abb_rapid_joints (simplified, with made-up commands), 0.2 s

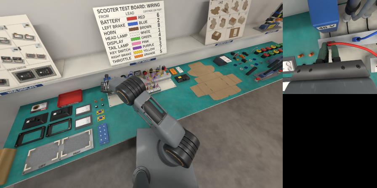R joints -49 56 77 -49 22 70, 528 449 896, 55 20 -81, 35 -94 1, 12. Torso joints 543. Base. Head 0 55. Camera 11 166 1560, 57 0 -82, 0 -100 0
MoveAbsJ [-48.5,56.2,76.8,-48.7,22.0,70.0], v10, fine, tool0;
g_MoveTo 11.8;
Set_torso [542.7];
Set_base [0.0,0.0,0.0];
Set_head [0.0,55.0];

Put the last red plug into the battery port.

MoveAbsJ [-48.5,58.3,75.7,-50.0,21.4,71.4], v60, fine, tool0;
g_MoveTo 0.0;
Set_head [-0.1,54.9];
